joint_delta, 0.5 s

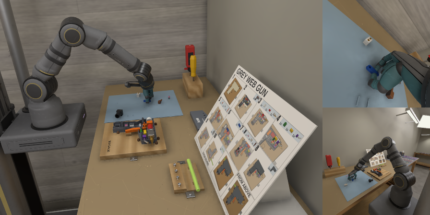R joints 12 33 21 104 40 37 -99, 485 149 -2, 0 1 -100, 30 95 1, 2, tips 15 28 90, 16 48 91, 6 37 57. Torso joints 526. Base. Camera 450 -1081 535, 7 90 -42, 99 -10 -6

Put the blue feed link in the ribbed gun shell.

R498446491494485547547498t500504498i500496499m500500497 B500500500
